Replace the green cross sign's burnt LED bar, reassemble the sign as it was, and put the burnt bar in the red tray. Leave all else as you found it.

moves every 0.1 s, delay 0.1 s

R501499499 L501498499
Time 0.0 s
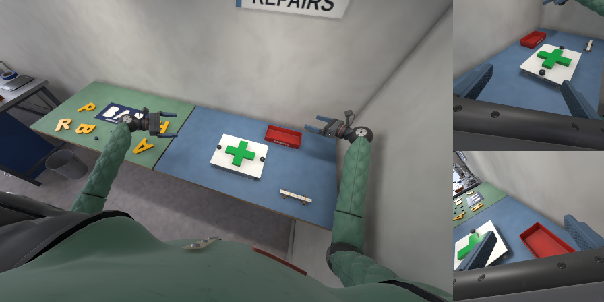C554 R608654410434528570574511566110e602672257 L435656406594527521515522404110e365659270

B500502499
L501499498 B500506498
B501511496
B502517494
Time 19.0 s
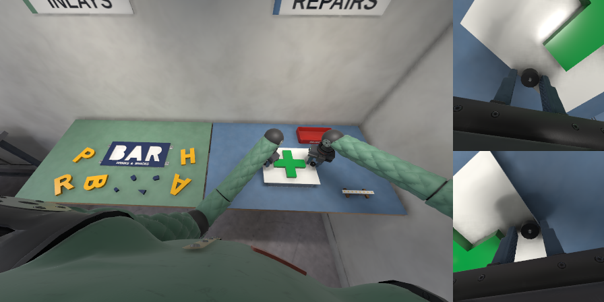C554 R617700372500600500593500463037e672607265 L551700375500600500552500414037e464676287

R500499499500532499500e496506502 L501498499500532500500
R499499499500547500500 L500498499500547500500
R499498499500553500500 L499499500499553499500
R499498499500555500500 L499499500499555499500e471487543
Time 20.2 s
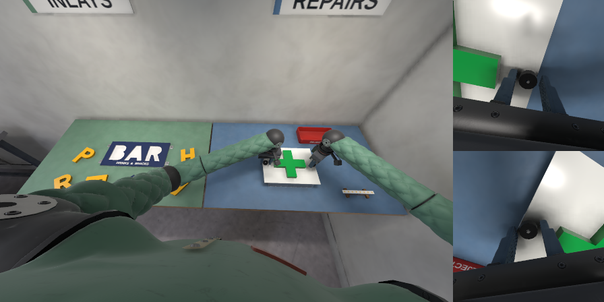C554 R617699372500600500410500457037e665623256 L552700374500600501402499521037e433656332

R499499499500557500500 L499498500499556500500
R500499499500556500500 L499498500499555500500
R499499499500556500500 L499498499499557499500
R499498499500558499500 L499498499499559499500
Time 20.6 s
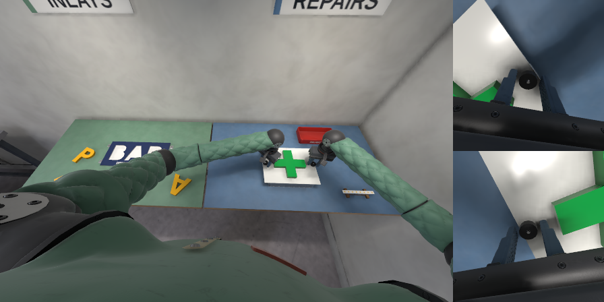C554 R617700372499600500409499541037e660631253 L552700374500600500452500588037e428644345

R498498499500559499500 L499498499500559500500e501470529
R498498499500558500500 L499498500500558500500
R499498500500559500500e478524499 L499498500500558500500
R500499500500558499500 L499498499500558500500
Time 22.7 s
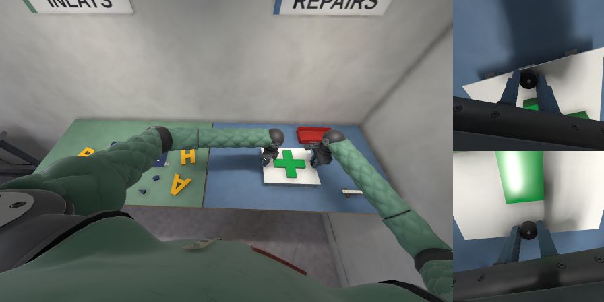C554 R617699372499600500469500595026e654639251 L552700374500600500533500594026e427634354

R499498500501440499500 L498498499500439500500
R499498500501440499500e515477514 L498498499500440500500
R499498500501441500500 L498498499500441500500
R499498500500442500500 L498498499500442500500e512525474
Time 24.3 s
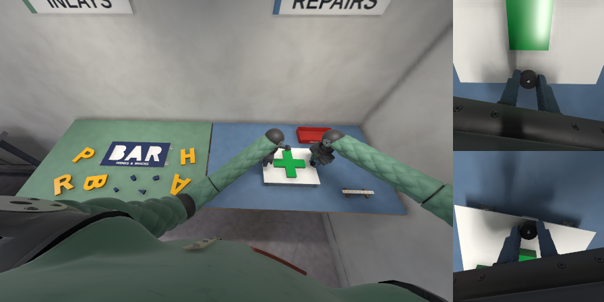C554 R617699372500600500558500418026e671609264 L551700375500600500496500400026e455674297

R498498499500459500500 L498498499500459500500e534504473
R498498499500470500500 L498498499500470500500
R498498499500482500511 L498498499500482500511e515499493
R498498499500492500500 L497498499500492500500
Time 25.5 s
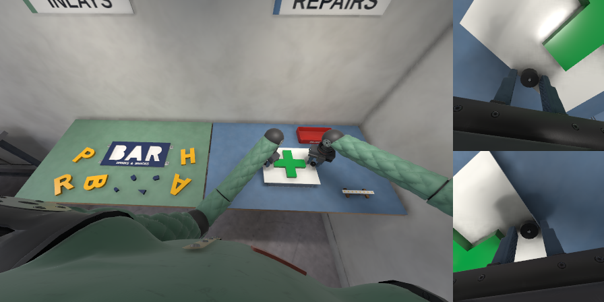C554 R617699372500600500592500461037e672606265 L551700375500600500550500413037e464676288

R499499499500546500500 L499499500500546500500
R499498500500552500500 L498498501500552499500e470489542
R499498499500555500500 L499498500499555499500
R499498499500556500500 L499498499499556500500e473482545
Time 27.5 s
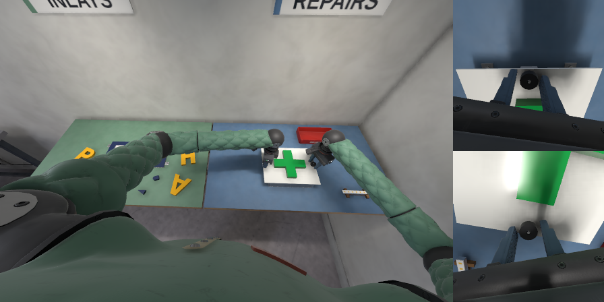C554 R617700372500600500483500599037e650643249 L552700374500600500547500588037e427628358

R499499499500559499500e471526500 L499499500499559500500
R499499500500555499500 L499498499500555500500
R499498500500550499480 L499498499500550500480
R499499499500533499500 L499498499500533500500
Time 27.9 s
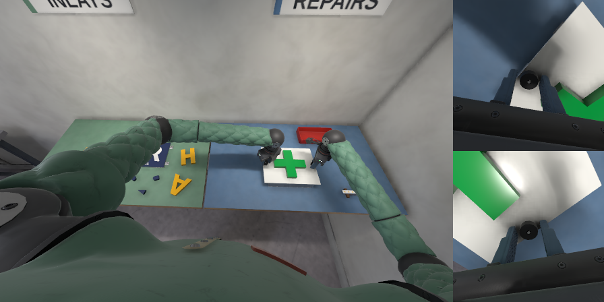C554 R617700372499600500564501577037e638654247 L552700374500600500598500522037e429618365

hold
R499498499500502499500 L498499499500502500500
hold
hold
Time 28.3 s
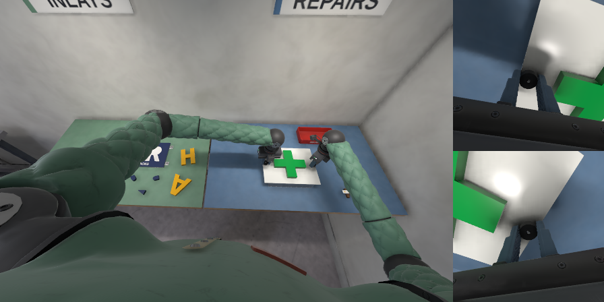C554 R617700372500600500579500562026e636656247 L552700374500600500600500501026e429616366

R499498499500483500500e512490507 L498499499500482500500
R499498499501464500500 L498499499500464500500
R499498499501451500500 L498498499500452500500
R499498499500444500500 L498498499500444500500e501523485
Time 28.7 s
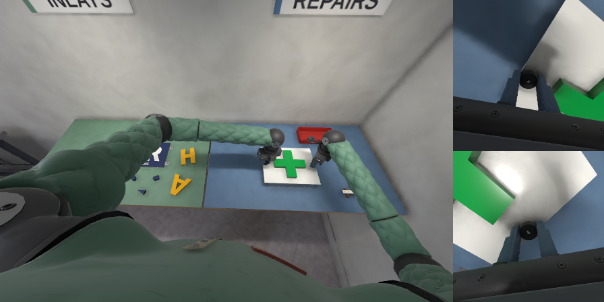C554 R617700372499600500543500590026e644649248 L552700374500600500589500545026e428622362

R499498499500442499500 L498498499500441500500
R499498499501441499500e524473513 L498498499500440500500
R499498499500441500500 L498498499500440500500
R499498500500440500500 L498498499500440500500
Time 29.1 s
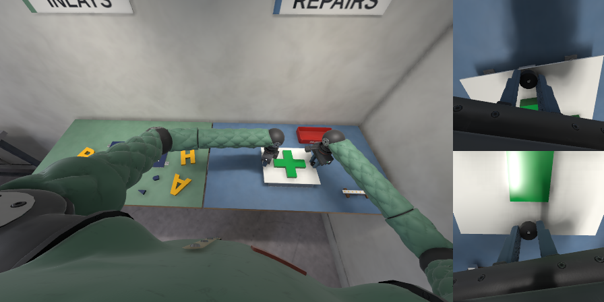C554 R617699372500600500458500591026e655638251 L552700374500600500522500598026e427633354

R499498500501441500500 L498498499500440500500
R499498500501440500500 L498498499500439500500
R499498500500442500500 L498498499500442500500e510526475
R499498500500442500500 L498498499500442500500
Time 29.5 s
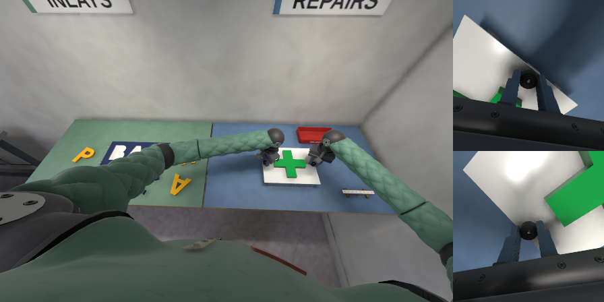C554 R617700372500600500403500525026e661628254 L552700374500600500438500579026e428645344

R499498500501443500500 L498498499500443500500
R498498500501443500500 L498498499500442500500
R498498500500444500500e507483514 L498498499500443500500e517524470
R498498500500444500500 L498498499500444500500
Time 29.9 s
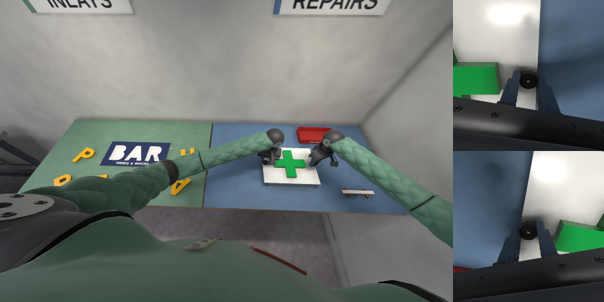C554 R617700372500600500418500443026e666620258 L551700374500600500400500505026e433657330

R498498500500444500500 L498498499500444500500
R498498500500444500500 L498498499500443500500e525522466
R498498500500444500500 L498498499500442500500
R498498500500445500500 L498498499500443500500
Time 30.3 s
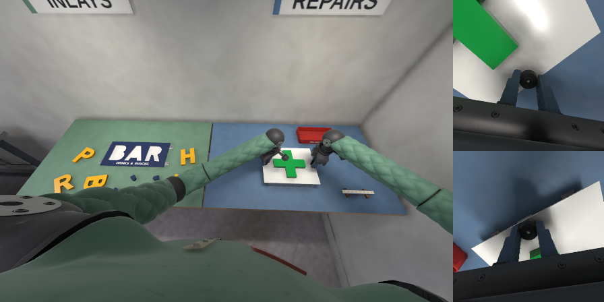C554 R617700372500600499489499401026e669614261 L551700374499600500430500428026e442667315

R498498500500445500500 L498498499500444499500e531516465
R498498499500444500500 L498498499500444499500
R497498499500446500500 L498498499500446500500
R498498499500451500500 L498498499500450500500e535507469
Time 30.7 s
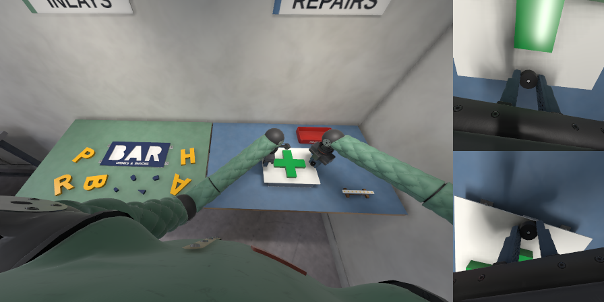C554 R617699372500600500566500424026e671609264 L551700374500600500505500400026e454674298

R498498499500459500500 L498498499500458500500
R498498499500472500500 L498498499500471500500e530502477
R498498499500483500511 L498498499500482500511
R498498499500493500500
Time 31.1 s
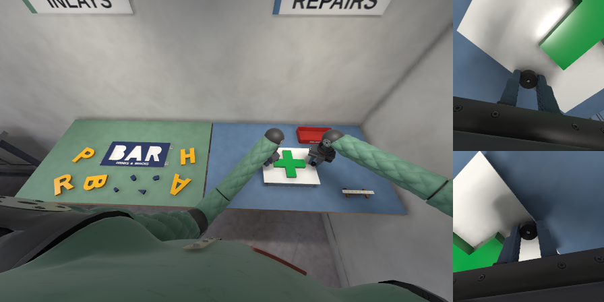C554 R617699372500600500592500462026e671606265 L551699375500600500550500413026e465676287

hold
hold
R499498499500510500500 L499499499500509500500
R500499499500530500500 L499499499500529500500
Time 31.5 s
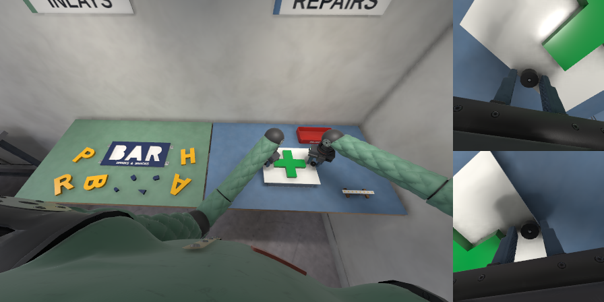C554 R617699372500600500591500458037e672606265 L551699375500600500546500411037e465676288

R500499499500546500500e495509500 L499499500500546500500e473493536
R499498499500553500500 L499498500500553499500
R498498500500555500500 L498498500500555499500e469486544
R498499499500556500500 L498498499500556499500
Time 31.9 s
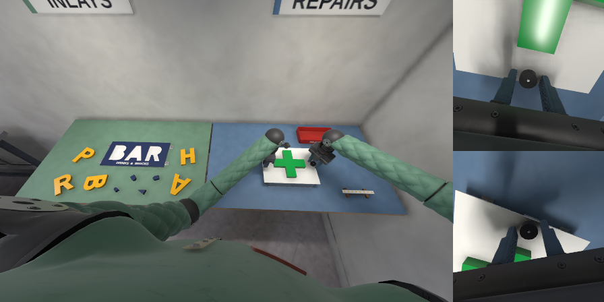C554 R617699372500600500537500407037e670610263 L551700374500600500474500404037e450672302

R500498499500556500500 L499498499499557500500
R499498499500556500500 L500499499499557500500e478478544
R499498499500556499500 L499498500500557499500
R499499499500555499500 L499498500499555499500
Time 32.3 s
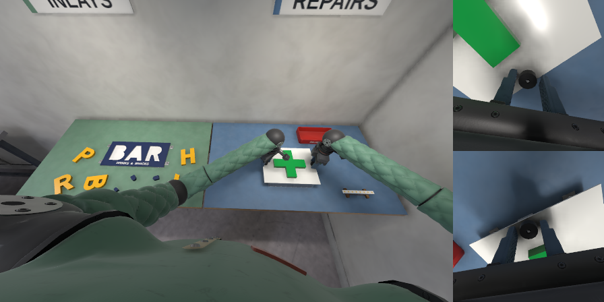C554 R617699372500600500454500411037e668617260 L551700374500600501409500457037e438664320

R499498499500556500500 L499498499499556500500e487474539
R499498499500556500500 L499498499500556500500
R499498499500556500500 L499498499499556499500
R499499499500555500500e489517499 L499498499499555500500
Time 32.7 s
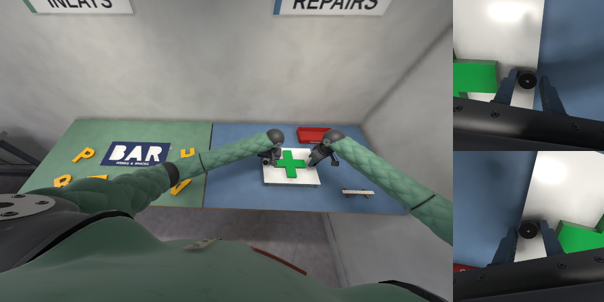C554 R617699372499600500403499477037e664624256 L552700374500600500409500541037e431653335

R499498499500555499500 L499498500500555500500
R499498499500558499500 L499498500500557500500
R499499499500558500500 L499498499499557500500e498470529
R499499499500559500500 L499498499499559500500
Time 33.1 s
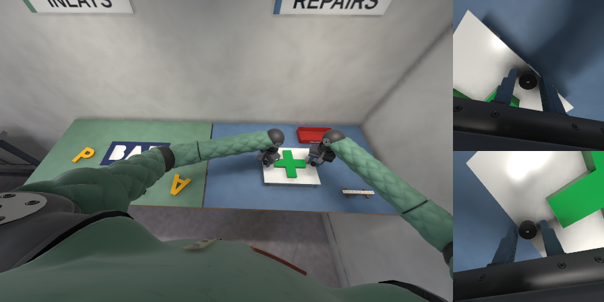C554 R617699372500600500419500559037e660631253 L552700374500600500471500596037e428641348

R498498499500558500500 L499498500499559500500
R498499499500559499500 L499498499499559499500
R499499499500559499500 L499498499500558499500
R499498499500558499500e475525499 L499498499500558500500
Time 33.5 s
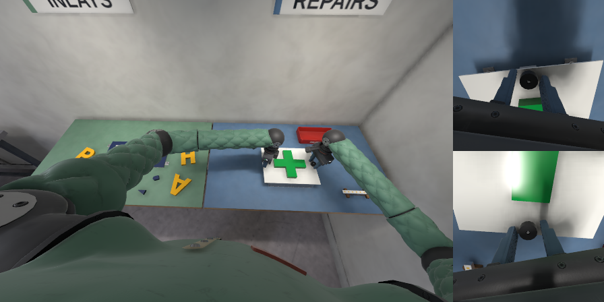C554 R617699372500600500496500600037e651643249 L552700374500600500557500582037e427629357

R499498499500558499500 L499498499500558500500
R499498500501556500500 L499498500500556500500
R499499499501551500480e471523501 L498498499500551500480
R499499499500533499500 L499498499500533500500
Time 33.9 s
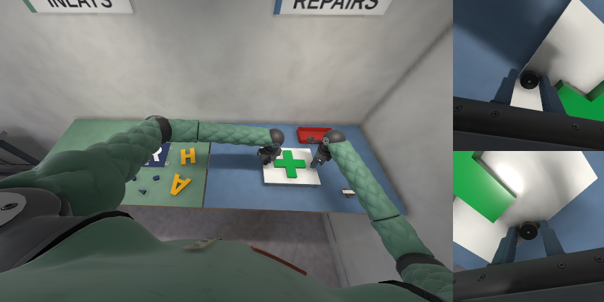C554 R617699372499600500571500570037e639653247 L552700374500600500599500513036e428619365

R499498499500512499500 L499499499500513500500
R499498499 L498499499
R499498499500500500500
hold
hold
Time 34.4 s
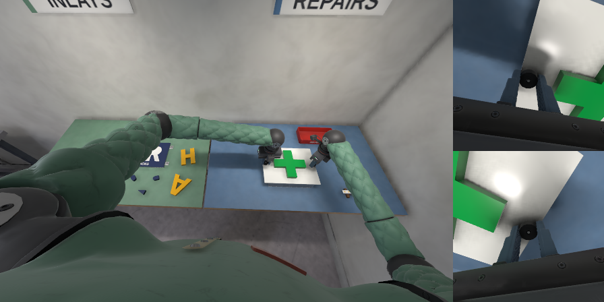C554 R617700372500600500579500562026e637655247 L552700374500600500600500501026e429617366

R499498499500483500500 L498499499499482500500
R499498499500464499500 L498499499499463500500e502514492
R499498499500452499500 L498499499500452500500
R499498499500445500500e527474512 L498499499500445500500
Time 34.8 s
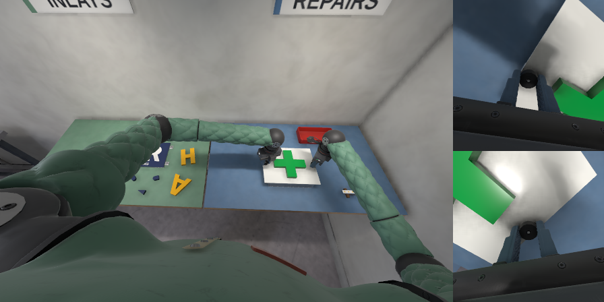C554 R617699372500600500544500590026e644649248 L552699374500600500589500545026e428622363

R499498499500441500500 L498499499500441500500
R499498499500440499500 L498499499500440500500
R499498499500442499500 L498499499500441500500
R499498500500442500500 L498499499500442500500
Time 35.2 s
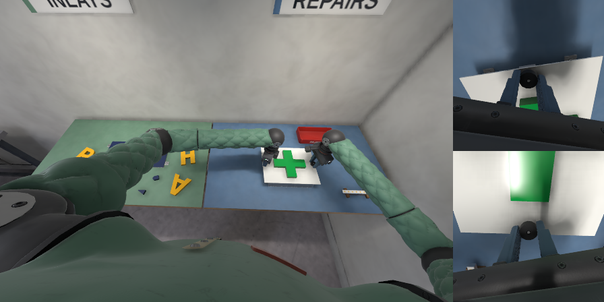C554 R617699372500600500457500591026e655637251 L552699374500600500521500598026e427634354

R499498500500441500500e516476514 L498499499500441500500
R499498500500441500500 L498499499500441500500
R499498500500442500500 L498499499500441500500
R499498500501444500500 L498499499500443500500e512525474
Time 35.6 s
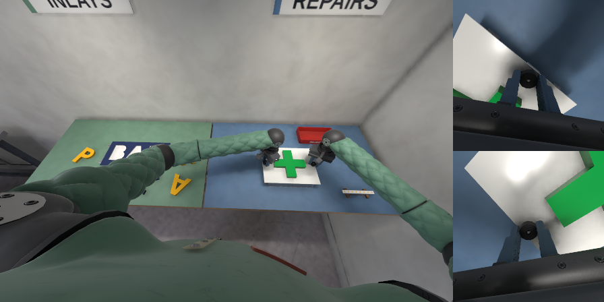C554 R617699372500600499403500525026e662627255 L552699374500600500439500579026e429646343

R499498500501443500500 L498499499500442499500
R498498500500445500500 L498499499500445499500
R498498500500444500500 L498499499500444500500
R498498500501444500500 L498499499500443500500e521524469
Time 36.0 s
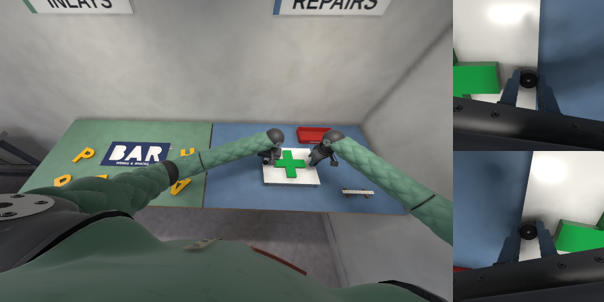C554 R617699372500600500417500444026e666620258 L551699375500600501400500506026e433658329

R498498500500443500500 L498499499500442499500
R498498500500445500500 L498498499500444499500
R498498500501445500500 L498498499500445499500e528519466
R498498500500443500500 L499498498500443499500
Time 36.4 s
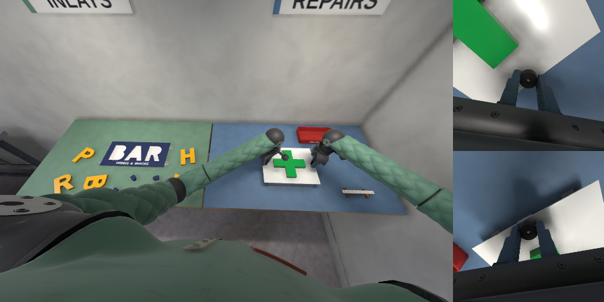C554 R617699372500600500488500401026e669614261 L551699375500600500430500429026e442667314

R498498499500443500500 L499498499500443499500e534515463
R498498499501445500500 L499498499500444499500
R498498499500448500500 L499498499500447499500e536510466
R498498499500450500500 L499499499500450500500
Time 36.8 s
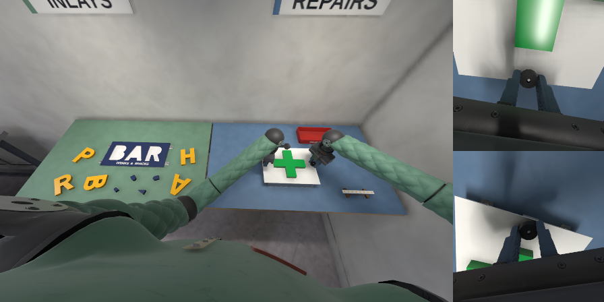C554 R617699372501600500566500425026e671608264 L551699375501600500507500400026e455674296

R498497500500460501500 L499498499500460501500
R498496499500472501500e501492508 L498496499501472501500
R498495499500483500500e500495507 L498496499501484500500
L498497499500493500500
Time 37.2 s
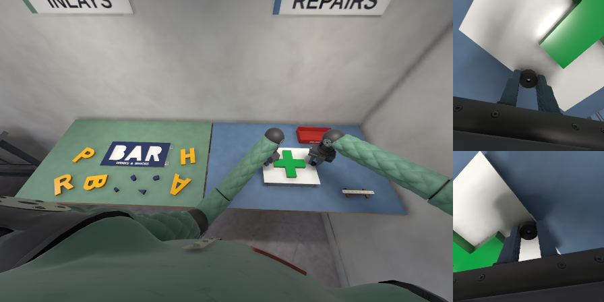C554 R617699372500600500592500461026e672605266 L551699375500600500550500413026e464676287

R498497500500498500500
hold
R499498499
R499496499 L499497500
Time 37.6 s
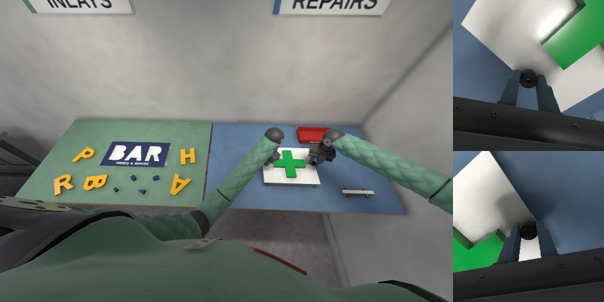C554 R617698372500600500593500463026e672604265 L551698374500600500552500414026e465676286

R499492499 L499493499e502497509
R499488499 L499488499
R499485499 L499485499
R503484497500498500500 L495484498500503500500
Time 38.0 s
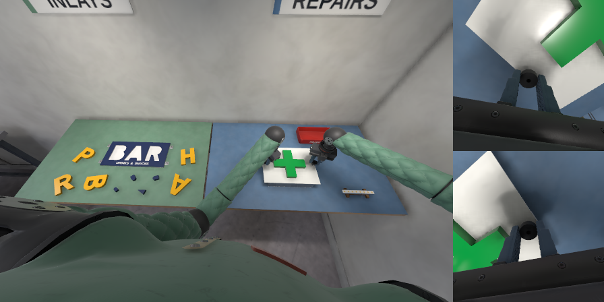C554 R617694372500600500593500463026e673603265 L551694374500600500551500414026e466675288

R513486494500493500500 L486486496500509500500e500500498
R524494490500488500500 L473494493500514500500e490504492
R535506486500484500500 L461506488500518500500e468507493
R534521487500484500500 L462522489500518500500e459507497
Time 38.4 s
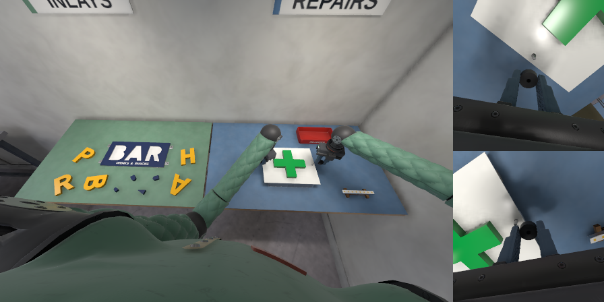C554 R627693369500600500598500479026e677598259 L541693372500600500534500406026e457678284

R520537493500487500500 L477538494500516500500e469504499
R506542498500491499500 L492542499500511500500e484501502
R501534500500495499500 L499534500500506500500
R499522499500497500500 L500522500500503499500
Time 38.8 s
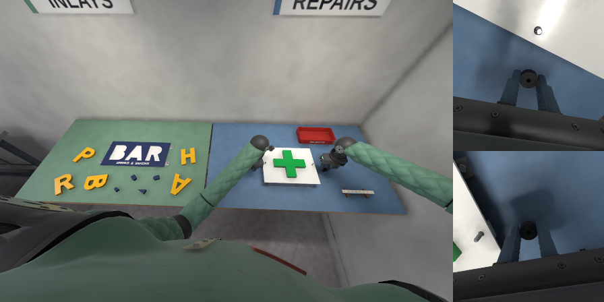C554 R633709367500600499600500494026e676603260 L535709371499600500517500401026e447679283

R499510498501499500500 L500511498
R500501498501500499516 L498502498500500500516
hold
R498498500500500500500
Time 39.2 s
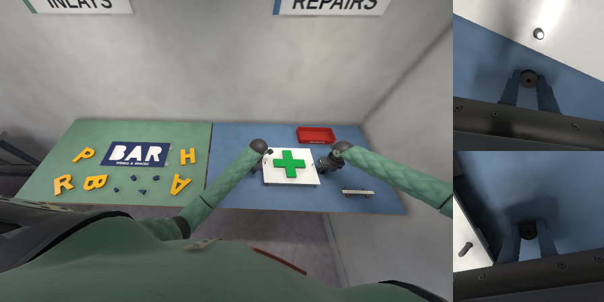C554 R633712367500600500600500495028e675604260 L535712370499600500516500401037e446680282

hold
L500499500
hold
R499498499
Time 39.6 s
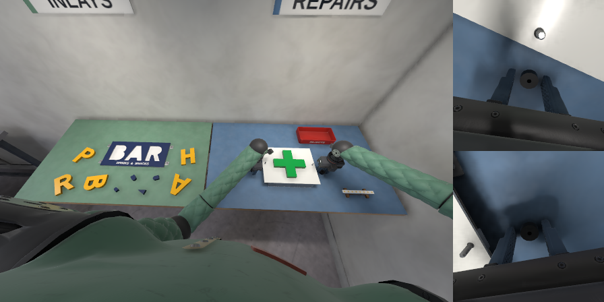C554 R633712367500600500600500495042e675604260 L535713370500600500516500401042e447679282

hold
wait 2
R499488499 L497488500500501494530
R499476499501499500500 L496476501500502488500
R501466499505498500500 L497465502500503483500e493501496
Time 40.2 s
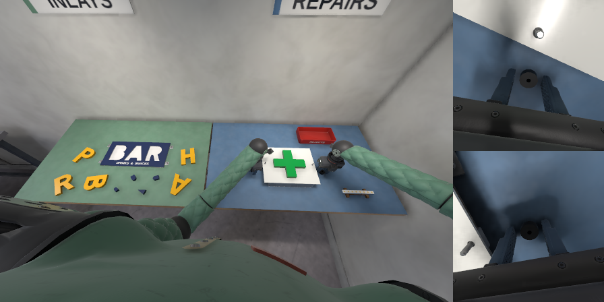C554 R633709367500600500600500495042e676602258 L534709370505600500515499401042e445680280

R503464499509497501490 L500459501500505479500e494501496
R506470499515497501500 L510462502501505476500e503502494
R508479499519497502500 L523470503501505476500e513501493
R509485499521497502500 L539480503501505475500e523500494
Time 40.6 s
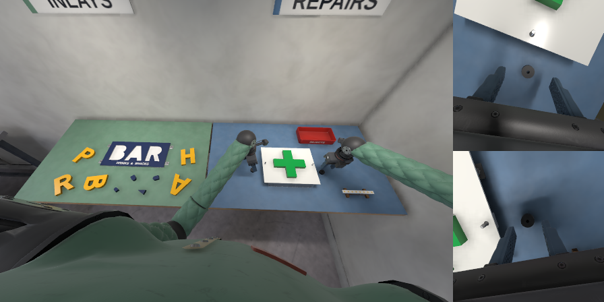C554 R635696367499598517600501500032e683594247 L538694372537593499507496400072e445681276

R509487500522497501500 L551488503502505474500e529499493
R509489500523496501500 L557495504502505475500e533498494
R509488499523497501500 L558499504503504477500e534496496
R507488498521497500500 L546507502503502484500e527496498
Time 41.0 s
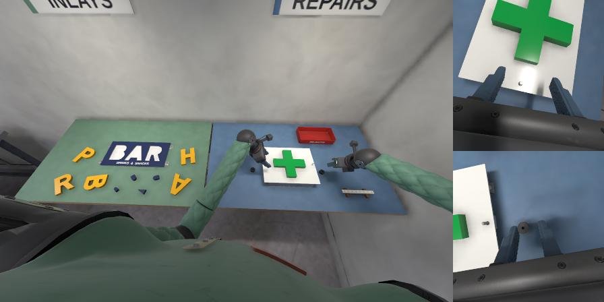C554 R640691368495587548600503506032e685589233 L560690374568573497498498400072e457680273

R505489498519498500500 L532516499502501491500
R504491498515498500500 L521519499501500495500
R502493498510499500500 L513517499500500498500
R500495499505499500500 L506511499
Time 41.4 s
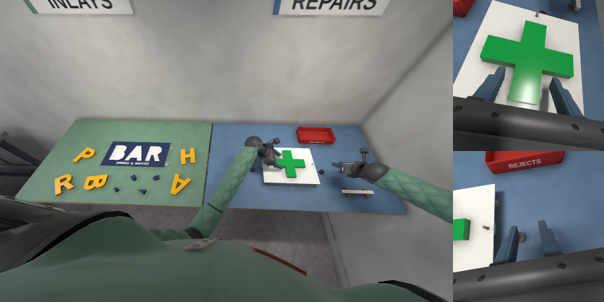C554 R642688367493573568600501509032e686588225 L574696375577564497496500400072e462680272

L501504500500500500463
hold
R499499499
hold
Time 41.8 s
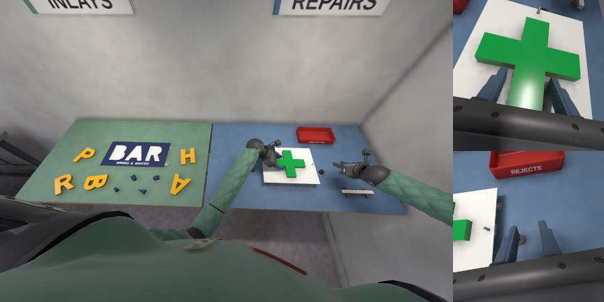C554 R643687367493571570600501510032e686588224 L575699375577564497496500400047e463680271

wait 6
R498498499
hold
hold
hold
L499493499
L499486499
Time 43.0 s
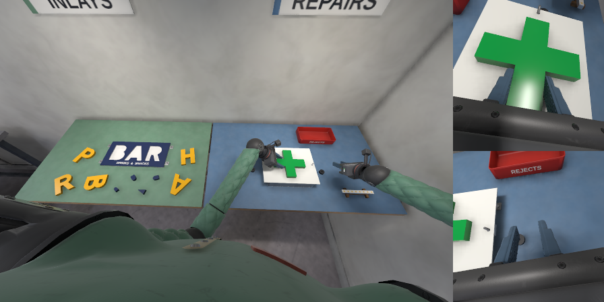C554 R643687367493571570600501510032e686588224 L575699374577564497496500400048e463680271

R498498499 L500480500
L499477499e494499515
L499477499e485499521
L496480500e490498517
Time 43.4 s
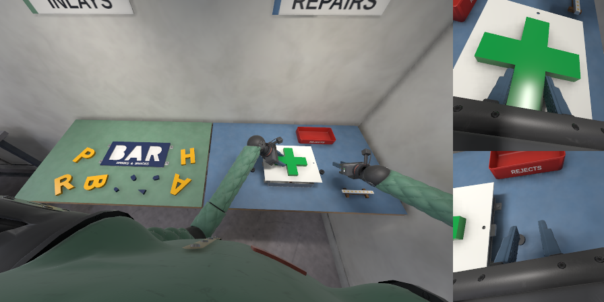C554 R642687367493571570600501510032e686588224 L575691374576565497496500400048e459680276

L490482500e495499509
L482487499
L470491500
L460494500
